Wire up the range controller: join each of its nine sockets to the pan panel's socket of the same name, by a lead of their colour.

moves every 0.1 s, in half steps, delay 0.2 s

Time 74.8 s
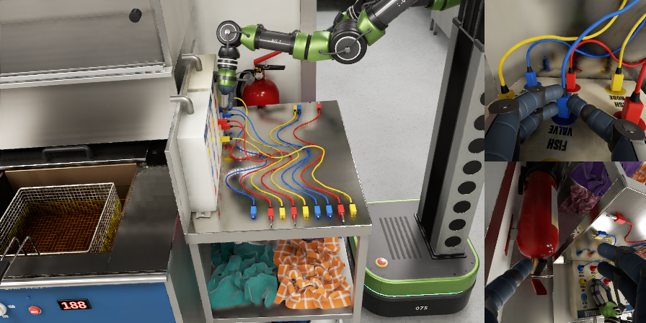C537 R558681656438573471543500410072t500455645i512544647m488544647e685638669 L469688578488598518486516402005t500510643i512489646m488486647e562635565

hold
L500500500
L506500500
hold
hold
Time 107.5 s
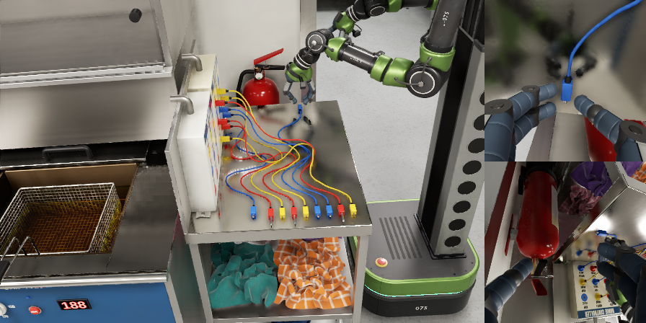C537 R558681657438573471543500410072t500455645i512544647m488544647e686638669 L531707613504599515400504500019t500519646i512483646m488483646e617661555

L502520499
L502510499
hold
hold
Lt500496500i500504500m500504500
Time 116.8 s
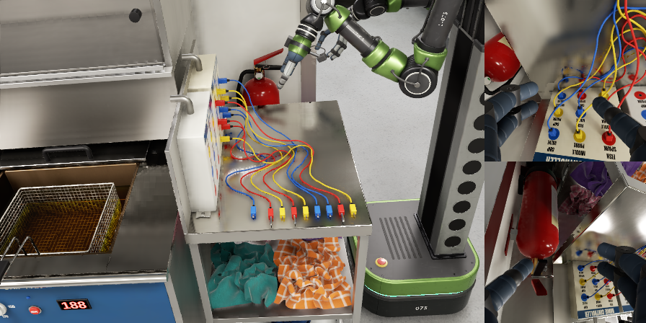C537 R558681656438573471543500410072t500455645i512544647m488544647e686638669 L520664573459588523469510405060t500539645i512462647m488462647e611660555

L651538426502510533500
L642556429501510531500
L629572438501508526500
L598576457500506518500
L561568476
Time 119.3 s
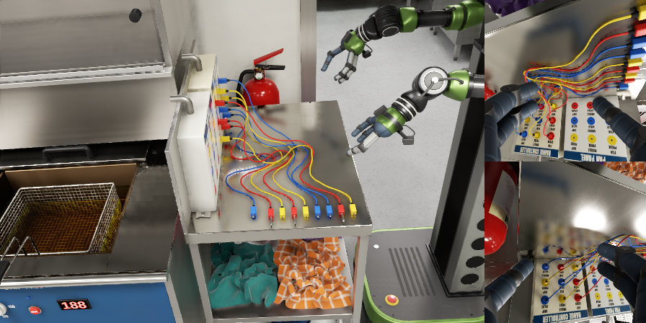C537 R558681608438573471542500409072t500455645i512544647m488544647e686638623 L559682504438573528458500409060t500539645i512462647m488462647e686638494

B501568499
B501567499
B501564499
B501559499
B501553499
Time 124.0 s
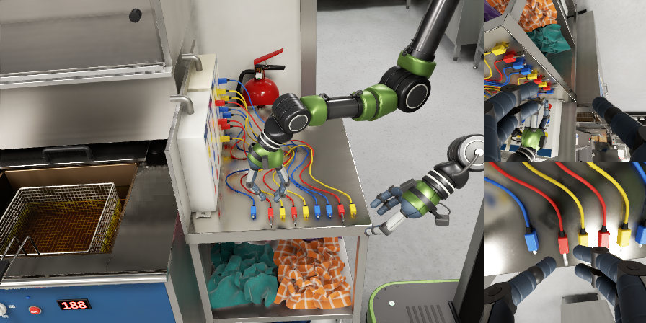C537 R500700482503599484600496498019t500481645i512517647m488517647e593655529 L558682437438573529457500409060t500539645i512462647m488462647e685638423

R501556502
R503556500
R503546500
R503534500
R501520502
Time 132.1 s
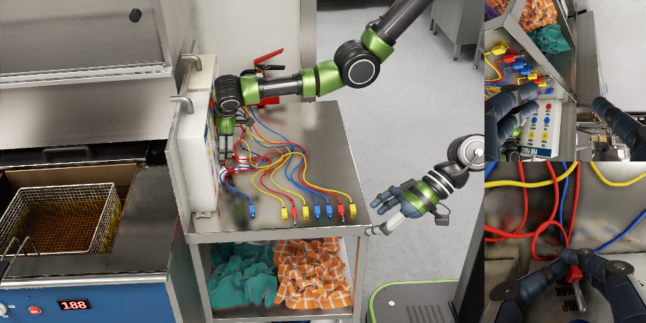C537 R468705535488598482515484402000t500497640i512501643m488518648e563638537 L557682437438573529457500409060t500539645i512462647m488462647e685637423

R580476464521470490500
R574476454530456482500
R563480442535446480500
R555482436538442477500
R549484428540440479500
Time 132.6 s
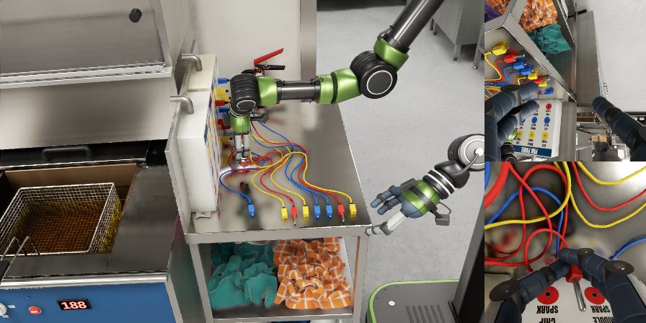C537 R481701530494599489527491404000t500497640i512501643m488518648e574646535 L558682438438573529457500410060t500539645i512462647m488462647e685637423

R543486425540440479500
R539490420540440479500
R534492417540440479500
R530496416538440477500t500515492i500491495m500473488
R527502415538440477500
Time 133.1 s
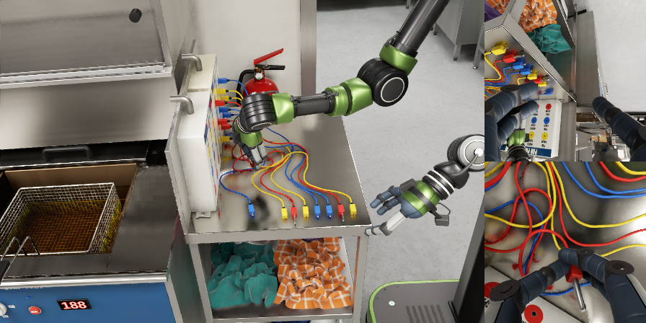C537 R491698517508598518564508423000t500497640i512501643m488518648e578647525 L558682437438573529457500409060t500539645i512462647m488462647e685637423

R524512415538442477500
R523520416538442480500
R518532423537446481500
R516542433532450482500
R510546451521466487500
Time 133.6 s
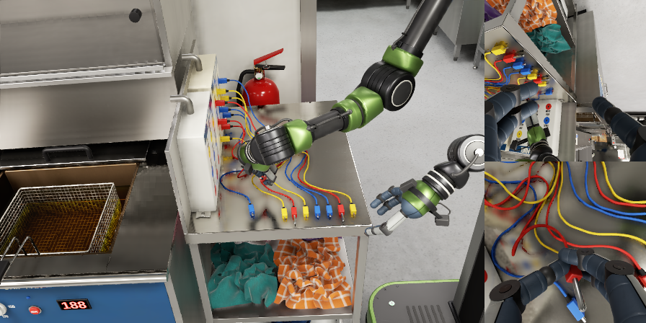C537 R496700498509586550592512463000t500497640i512501643m488518648e578642511 L558682437438573529457500409060t500539645i512462647m488462647e685637423

R506546468510482494500
R502538485
R503530495
R503518500
R503510503
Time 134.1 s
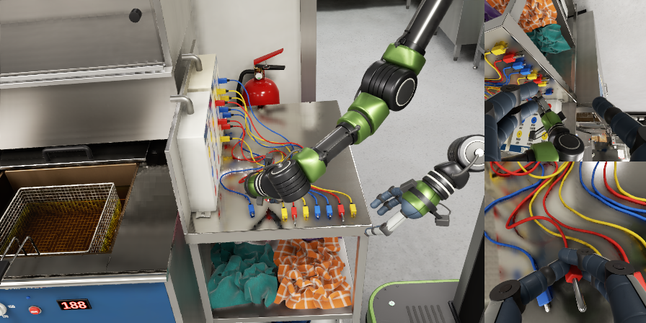C537 R497708490505578562598509482000t500497640i512501643m488518648e575637504 L558682437438573529457500409060t500539645i512462647m488462647e685638423

R501504502
hold
hold
hold
hold
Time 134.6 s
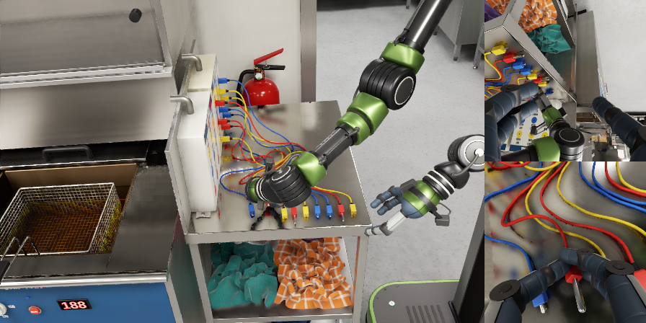C537 R497710490504579562598509482000t500497640i512501643m488518648e575636503 L558682437438573529457500410060t500539645i512462647m488462647e685637423

hold
R504500505
hold
hold
hold
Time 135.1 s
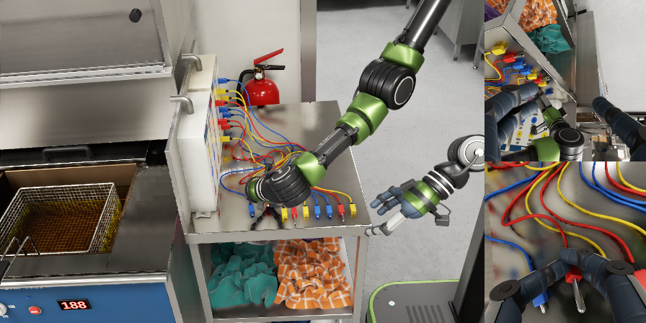C537 R497710490504579562598509482000t500497640i512501643m488518648e574636503 L558682437438573529457500409060t500539645i512462647m488462647e685637423

Rt500511494i500494496m500480492
Rt500504498i500498499m500493498
Rt500499500i500501500m500501500
Rt500498500i500502500m500502500
Rt500497500i500503500m500503500
Rt500496500i500504500m500504499
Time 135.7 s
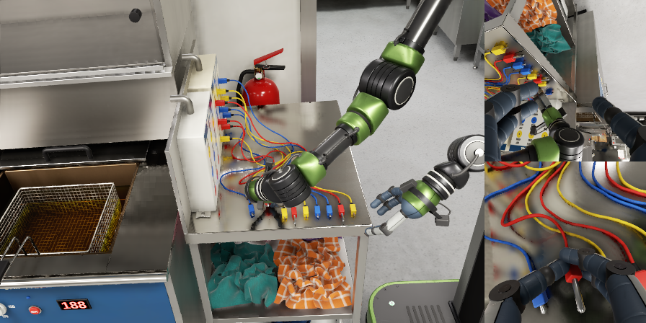C537 R497710490504579562598509482000t500496640i512503643m488519648e575636503 L558682437438573529457500409060t500539645i512462647m488462647e685637423

Rt500485503i500514502m500508499
Rt500482505i500515503m500508499
Rt500487504i500513503m500507499
Ri500508502m500505499
R503496503
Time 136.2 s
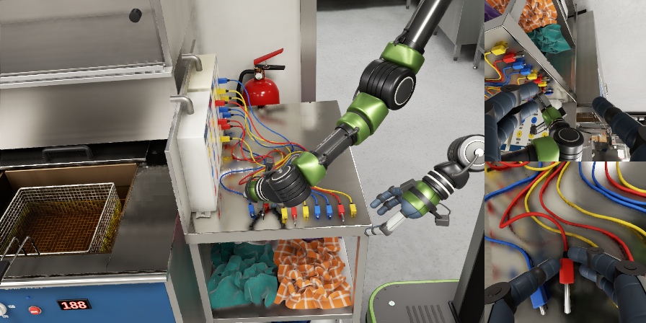C537 R498711490505579562598509482020t500483643i512514645m488524647e575636503 L558682437438573529457500409060t500539645i512462647m488462647e685637423

R503490503m500501500
R503482503497498500500t500499500i500502500m500496500
R503476503483496499500m500495500
R502470506466492498500i500501500
R504468507446488496500
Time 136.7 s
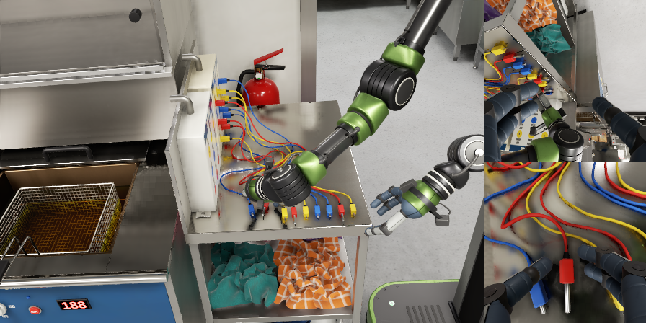C537 R498709490504579561598509482031t500477645i512522646m488528646e576637504 L558682437438573529457500410060t500539645i512462647m488462647e685637423

R505468512434484497500
R505470512425482496500
R506470510422480496500m500499501
R505472509425482496500
R507474508434484497500
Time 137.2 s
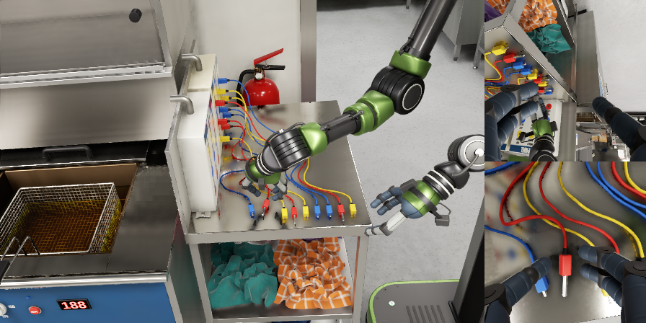C537 R498705491503595531599501488030t500476645i512523646m488524646e586649519 L558682437438573529457500410060t500539645i512462647m488462647e685637423

R507480505448488498500
R505486503462490499500
R504492502477494498500
hold
hold
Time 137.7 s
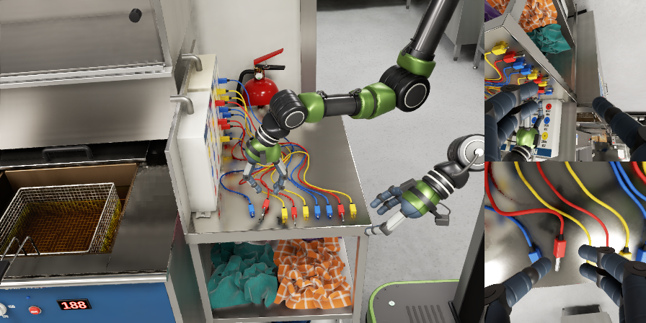C537 R499701491503599489600497500030t500476645i512523646m488523647e594655531 L558682437438573529457500410060t500539645i512462647m488462647e685638423

hold
R504500502
hold
R503504503500508503500t500502500i500498500m500498500
R501514504500520506500t500508498i500493498m500493498
R498524507499534508500t500503499i500497499m500497499
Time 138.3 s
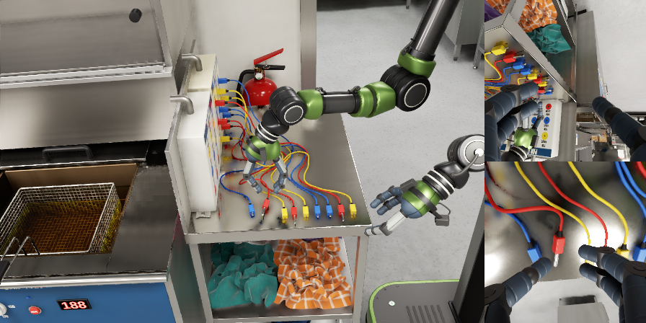C537 R499700491504599485600496501030t500476645i512523646m488523647e594655532 L558682437438573529457500410060t500539645i512462647m488462647e685638423

R499532508501540510500t500499501i500501501m500501500
R500536506499536508500i500503501m500503501
R498544501500524506500
R497544497
R499540496
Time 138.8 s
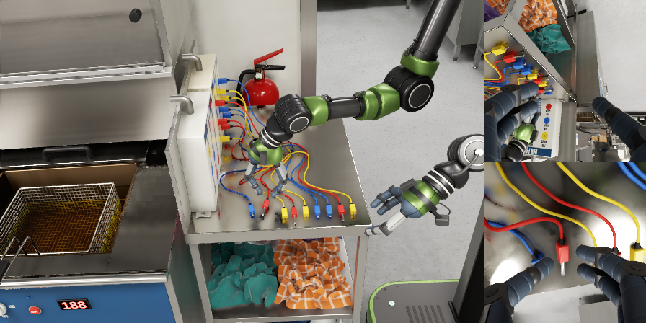C537 R499706492496599485598501479026t500478645i512521646m488521646e597656532 L558682437438573529457500409060t500539645i512462647m488462647e685638423

R500526497
R502514499
hold
hold
hold
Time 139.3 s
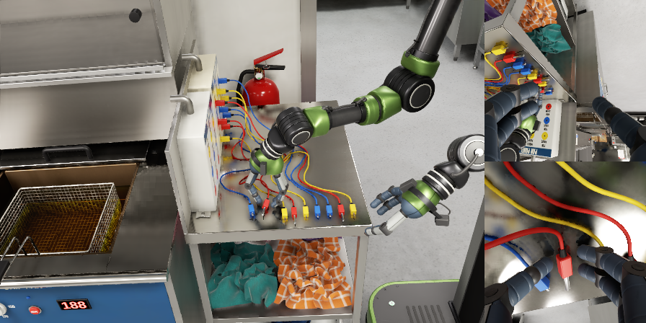C537 R498712491494599485597502476027t500478646i512522646m488521647e597656531 L558682437438573529457500409060t500539645i512462647m488462647e685638423

hold
Ri500500501
R502500499
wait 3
Rt500505500i500496500m500496500
Ri500495500m500495500
Rt500506500m500495500
Rt500506500i500495500m500495500
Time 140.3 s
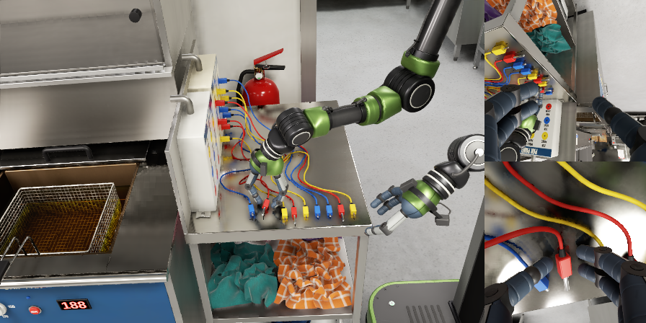C537 R498712491494599485597502476025t500479646i512520647m488521647e597656531 L558682437438573529457500410060t500539645i512462647m488462647e685638423

Rt500506500i500495500m500495500
Rt500505500m500495500
Rt500502499i500499500m500499500
Rt500512494i500492497m500491496
Rt500523488i500484493m500483492
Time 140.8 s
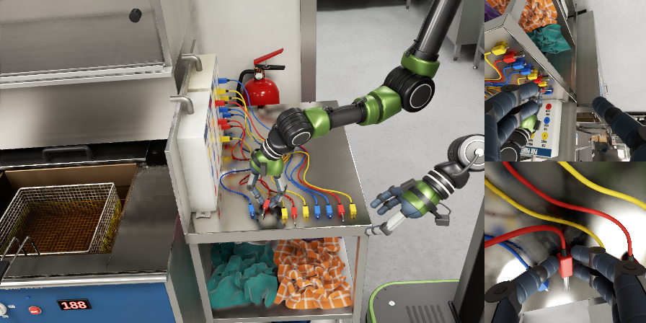C537 R498712491494599485597502476013t500485646i512515647m488515647e597656531 L558682437438573529457500409060t500539645i512462647m488462647e685638423

Rt500528483i500478489m500478489
Ri500479490
R501498502t500524487i500481492m500480491
Rt500518492i500486495m500485494
hold
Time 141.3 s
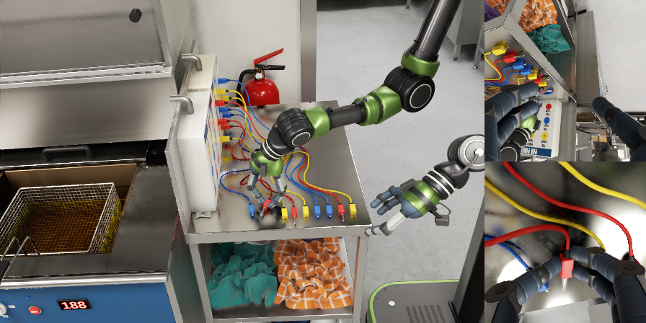C537 R498712491494599485597502476007t500489644i512513645m488513646e597656531 L558682437438573529457500409060t500539645i512462647m488462647e685638423

R501496502t500518491
R501484504i500486494
R502464509500502500500
R502434517499512498500
R501406526497524497500
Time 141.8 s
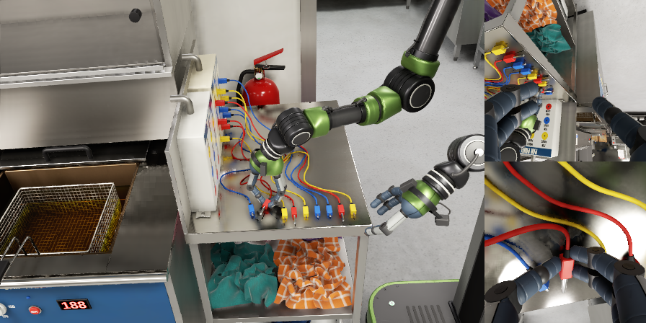C537 R498712491494599485597502476008t500489644i512513646m488513646e597656531 L558682437438573529457500409060t500539645i512462647m488462647e685638423

R499386538496544495500
R497376548493562492500t500520490i500485493m500484493
R494376563492574491500t500522488i500483492m500482492
R489384579491578489500t500525486i500481491m500480491
R484410597491580489500t500526485i500480491m500479490
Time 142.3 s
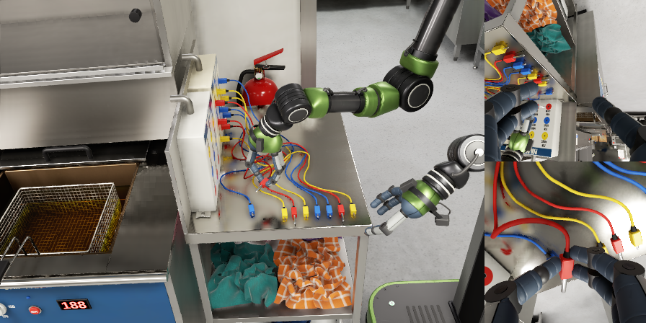C537 R498694496493598484591499458008t500489644i512513646m488513646e595656531 L558682437438573529457500410060t500539645i512462647m488462647e685638423

R478442615491582489500
R473488622491582489500
R469530620491580489500
R464570608492578488500t500521489i500484493m500483493
R457594591494572490500t500518491i500486494m500485494
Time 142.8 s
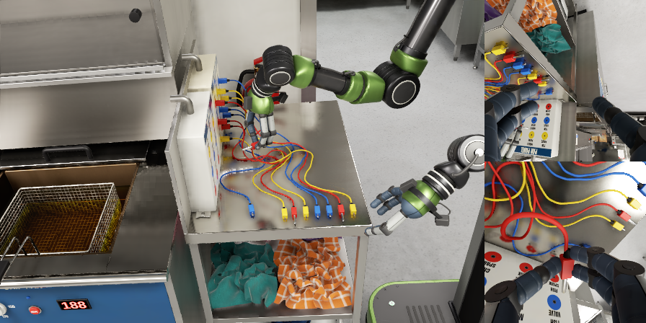C537 R494678515490598481555489417007t500489644i512513646m488513646e587653533 L558682437438573529457500410060t500539645i512462647m488462647e685637423

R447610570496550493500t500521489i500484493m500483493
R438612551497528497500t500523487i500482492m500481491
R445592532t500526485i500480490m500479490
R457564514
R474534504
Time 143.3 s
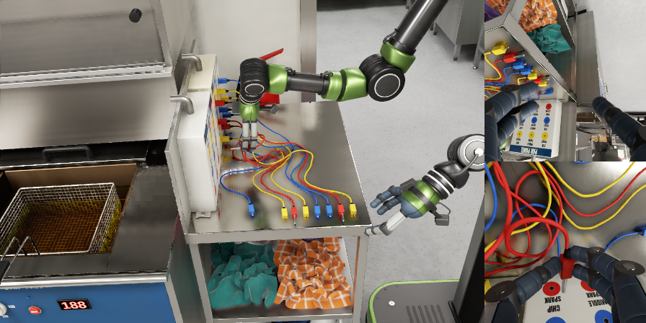C537 R485696533489598481514483402007t500489644i512513646m488513646e578649537 L558682437438573529457500409060t500539645i512462647m488462647e685637423

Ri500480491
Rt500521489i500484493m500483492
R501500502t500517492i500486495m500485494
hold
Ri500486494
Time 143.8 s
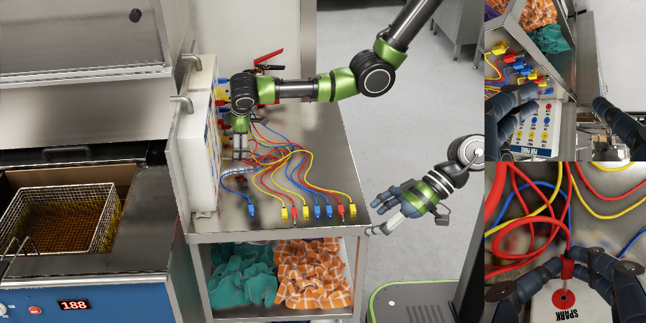C537 R479705535488597481513483402007t500490644i512513646m488513646e573646538 L558682437438573529457500410060t500539645i512462647m488462647e685637423

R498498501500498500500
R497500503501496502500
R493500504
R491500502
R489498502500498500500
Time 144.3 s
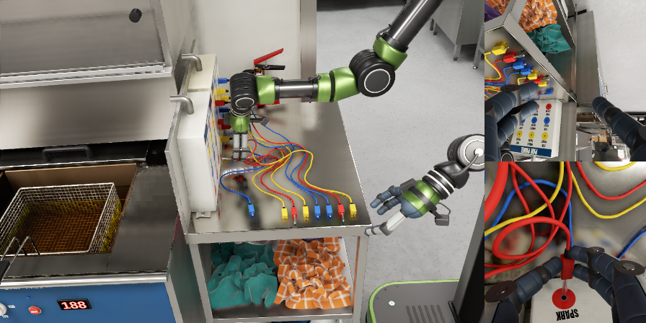C537 R478705535488597481514483402007t500489644i512513646m488514646e573646538 L558682437438573529457500410060t500539645i512462647m488462647e685637423

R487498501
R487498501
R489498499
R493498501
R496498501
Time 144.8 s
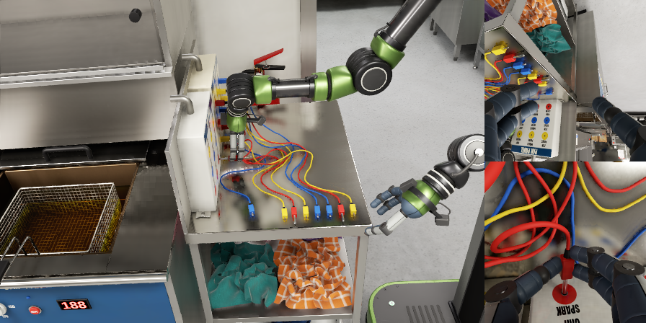C537 R475705535488598481515483403007t500489644i512513646m488514646e570644538 L558682437438573529457500409060t500539645i512462647m488462647e685637423

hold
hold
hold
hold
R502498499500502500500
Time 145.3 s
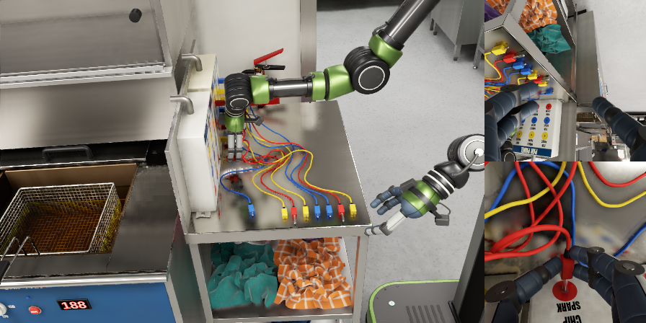C537 R474705535488598481515483403007t500489644i512513646m488514646e570644538 L558682437438573529457500410060t500539645i512462647m488462647e685637423

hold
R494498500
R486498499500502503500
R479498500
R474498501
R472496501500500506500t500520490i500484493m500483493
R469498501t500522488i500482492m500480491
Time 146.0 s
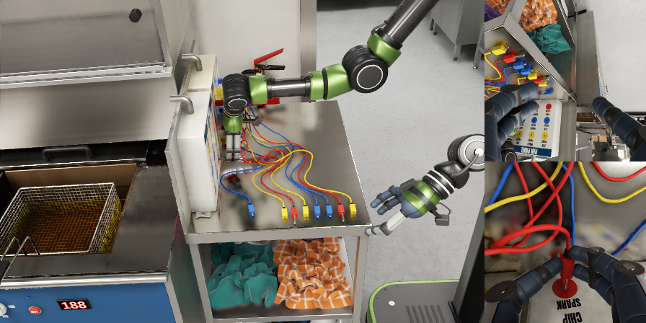C537 R473705535488598482514483402007t500489644i512513646m488514646e568642538 L558682437438573529457500410060t500539645i512462647m488462647e685637423

R467496502500500506500t500525486i500479491m500478490
R463496500i500479490
R463496500t500524486
hold
R492496499500502500500
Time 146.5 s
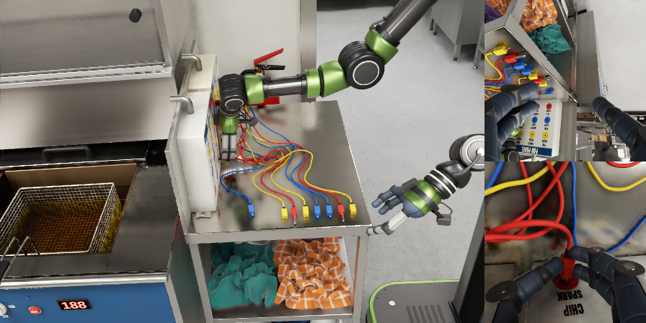C537 R469705535486597481514483402007t500490643i512513646m488514646e564639537 L558682437438573529457500410060t500539645i512462647m488462647e685638423

R500496500499502498500
R500496500500502497500
hold
R500496500500500500500
hold
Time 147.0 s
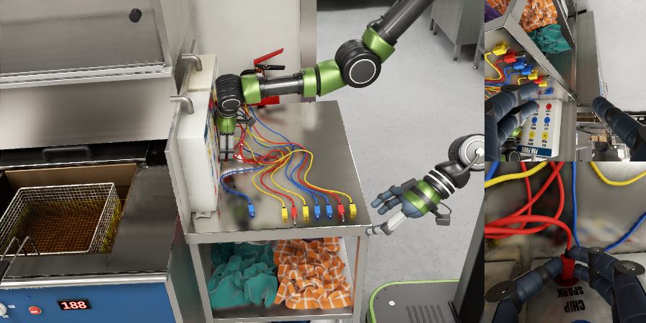C537 R468705535488598481513483402006t500490643i512513646m488514646e563638537 L558682437438573529457500409060t500539645i512462647m488462647e685638423

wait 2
R500498500
R502498499
hold
R503498500
Rt500519490i500483493m500482492
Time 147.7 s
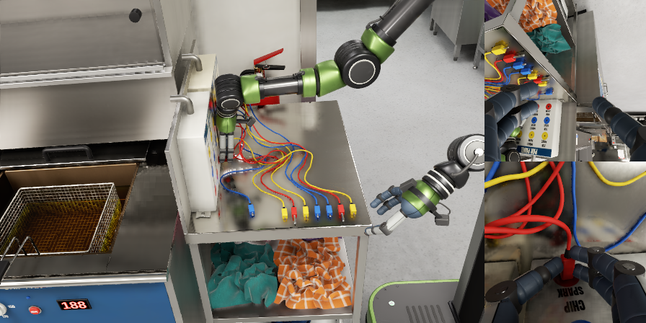C537 R468705535488598481514483402006t500490643i512513646m488514646e563638537 L558682437438573529457500409060t500539645i512462647m488462647e685637423

Rt500516492i500486494m500484493
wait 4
R503496500
hold
hold
Rt500518491i500485494
Rt500512495i500489496m500488495
Rt500501499i500498499m500497498
Rt500493502i500503501m500503500
Rt500492502i500504501m500503500
Rt500492502i500504501m500503501
R504496502t500496500i500503500m500502500
R508482501t500499500i500501500m500501500
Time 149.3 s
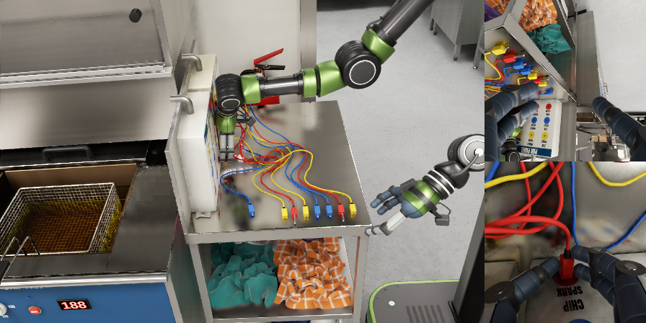C537 R469705535488598481514483402016t500483645i512516647m488517646e563639537 L558682437438573529457500410060t500539645i512462647m488462647e685637423

R519464497500496500500
R540446481501482502500t500501500
R561438463503462503500
R576446441504442505500
R584460426504430505500
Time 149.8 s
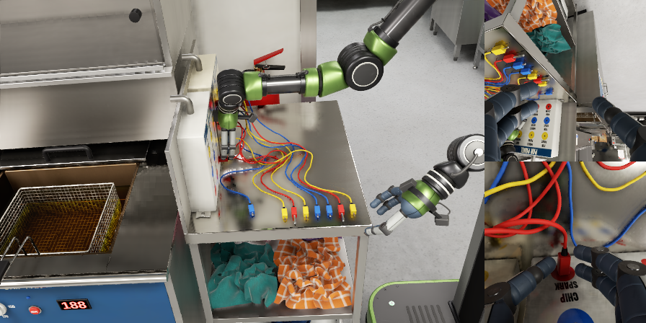C537 R471700534488597481516483403020t500481646i512518647m488518647e566641537 L557682437438573529457500410060t500539645i512462647m488462647e685637423

R586474416505422506500
R584482411505420506500
R583488406504420507500
R581492405502420506500
R581496405502420506500
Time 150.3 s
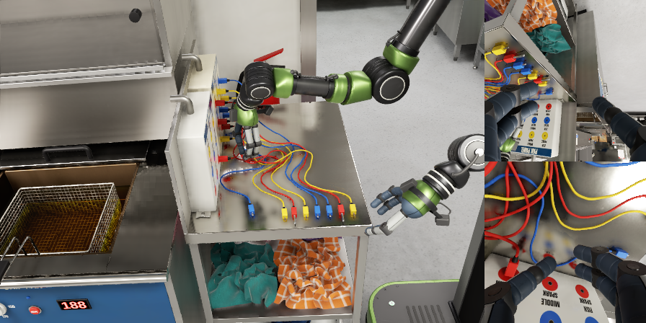C537 R488692518494598480563488423020t500481645i512518647m488518647e586653534 L558682437438573529457500410060t500539645i512462647m488462647e685637423

R579498405504418507500
R579502405504418507500
R579508405504420507500
R577518406504424505500
R571528411502432506500
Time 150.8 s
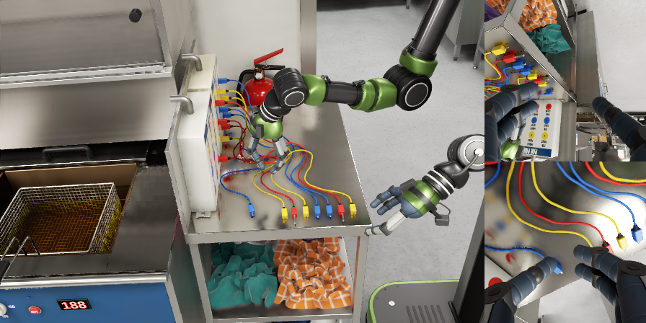C537 R504692499501598482595494468020t500481645i512518647m488518647e599657533 L558682437438573529457500409060t500539645i512462647m488462647e685638423

R556538430501452504500
R539542453
R521532476500490500500
hold
hold
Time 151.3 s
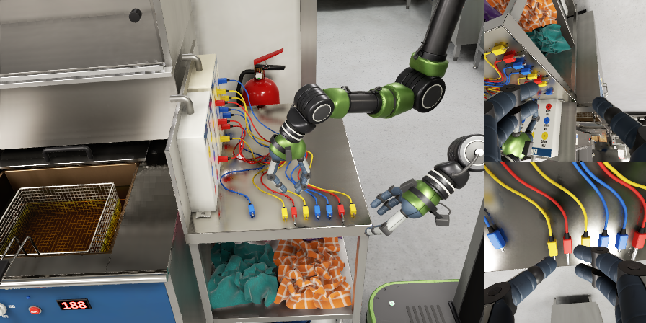C537 R515697484503599485600497504020t500481645i512518647m488518647e605659533 L558682437438573529457500409060t500539645i512462647m488462647e685638423

R503502500
hold
hold
R503520500497508500500t500503499i500498499m500498499
R504538499497514500500t500508497i500493498m500494498
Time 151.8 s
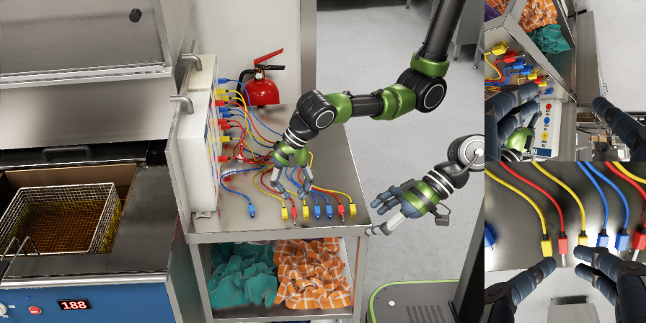C537 R516700483504599485600497505020t500481645i512518647m488518647e606659533 L558682437438573529457500410060t500539645i512462647m488462647e685638423

R504554499t500503499i500497499m500497499
R504554499t500507497i500494498m500494498
R502544499t500496502i500502501m500502501
R502532499t500496502
R501524502
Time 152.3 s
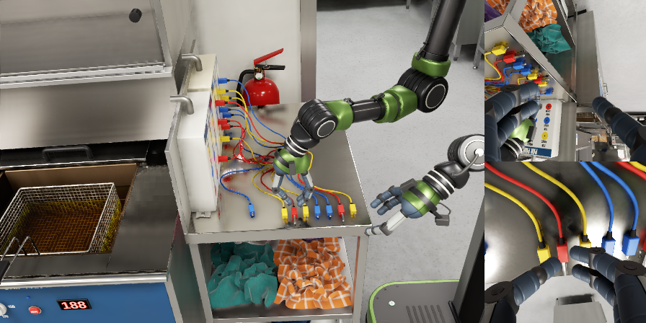C537 R516707482504599484600496499010t500487643i512513645m488514645e607659534 L558682437438573529457500409060t500539645i512462647m488462647e685638423

R501518502
Ri500502501
hold
R501502502i500501500
hold
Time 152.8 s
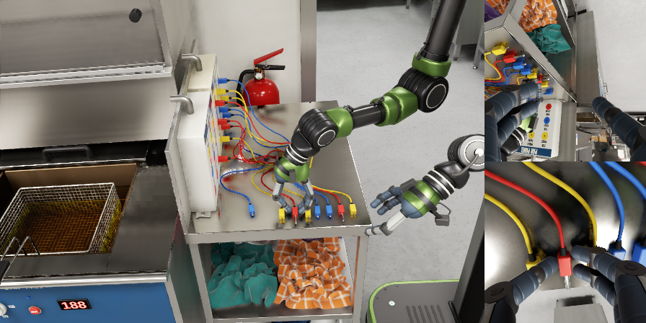C537 R516712482503599484600496499015t500483645i512515646m488516646e607659534 L558682437438573529457500409060t500539645i512462647m488462647e685638423

hold
Rt500505500i500496500m500496500
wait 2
Rt500501500i500499500m500499500
Rt500511495i500492497m500492497
Rt500521489i500484493m500484493
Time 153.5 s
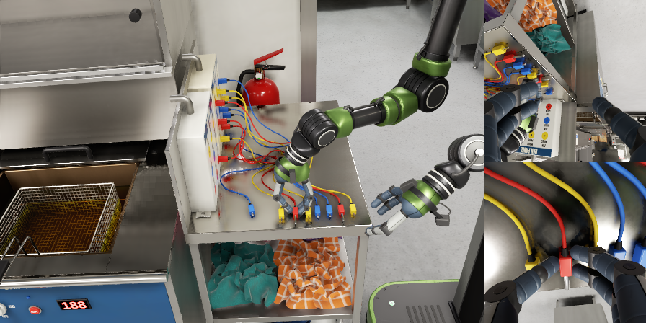C537 R516712482503599484600497499011t500486646i512514647m488514647e607659534 L558682437438573529457500409060t500539645i512462647m488462647e685637423

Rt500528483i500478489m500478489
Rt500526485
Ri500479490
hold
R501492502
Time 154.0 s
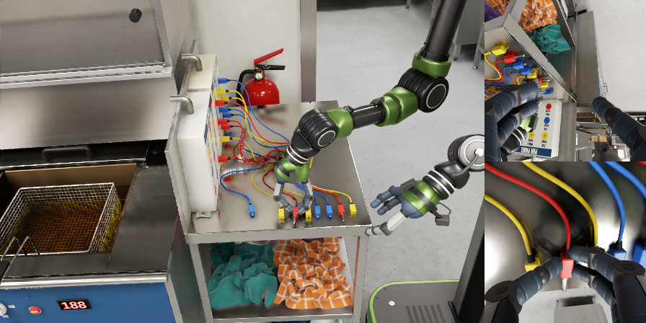C537 R516712482503599484600496499007t500490643i512513646m488513646e607659534 L558682437438573529457500409060t500539645i512462647m488462647e685638423

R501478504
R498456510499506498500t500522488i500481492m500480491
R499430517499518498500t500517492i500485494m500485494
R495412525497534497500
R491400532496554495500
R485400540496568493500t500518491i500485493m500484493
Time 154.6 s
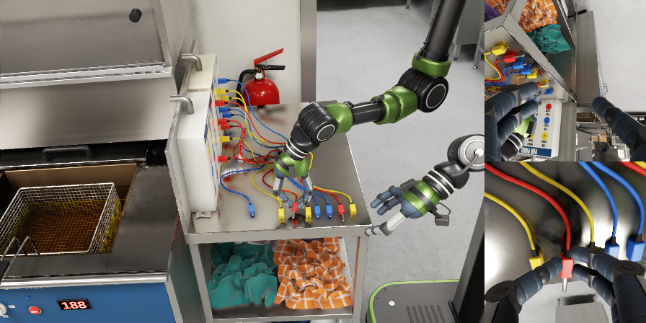C537 R516705484503599483600496494007t500490643i512513646m488513646e607659534 L558682437438573529457500410060t500539645i512462647m488462647e685638423

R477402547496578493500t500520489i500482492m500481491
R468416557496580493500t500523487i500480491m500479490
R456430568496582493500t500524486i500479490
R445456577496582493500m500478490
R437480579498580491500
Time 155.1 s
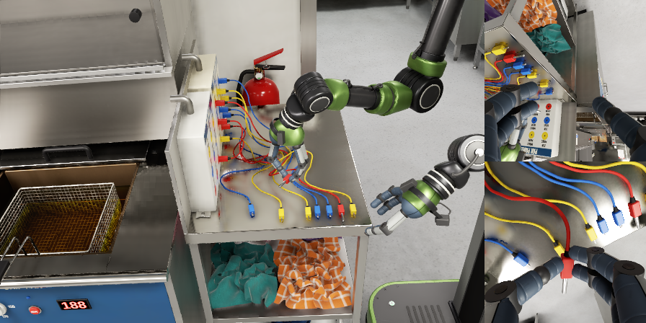C537 R513688491499598480588492454006t500490643i512513646m488513646e602658532 L558682437438573529457500410060t500539645i512462647m488462647e685638423

R431508579498580491500t500521489i500481492m500480491
R430530575496580493500t500516492i500486494m500485493
R430550566496580493500
R429564559496578493500
R425576547498562494500t500519491i500483493m500482492
